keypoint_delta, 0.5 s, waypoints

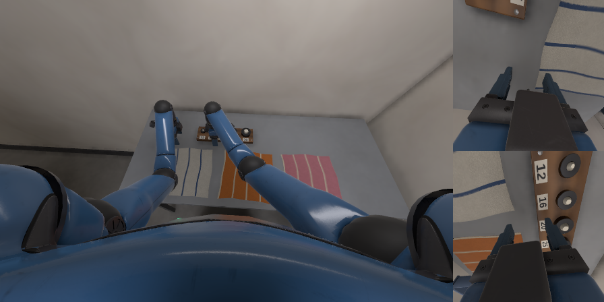R -63 717 482, 0 100 -1, 3 1 100, 66. L -280 715 490, 0 100 -1, -4 -1 -100, 66. Base. Camera 1585, 0 87 49, 100 0 0

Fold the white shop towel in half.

R498496494500501501500499501 L498497494500500501500498501 B379532498
